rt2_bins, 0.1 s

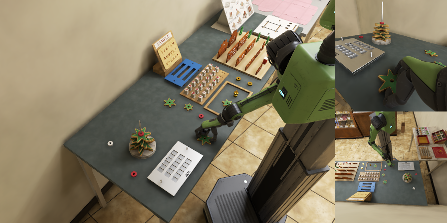R 292 -212 -1, 24 36 -90, 84 -54 1, 28, tips 17 18 108, 16 78 109, 6 44 74, -10 40 66. Base. Camera 668 526 1159, -15 -64 -76, -98 22 1

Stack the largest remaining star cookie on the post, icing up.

0 128 128 128 128 128 128 175 127 125 130 128 131 128 128 128 128 128 128 127 128 128 128
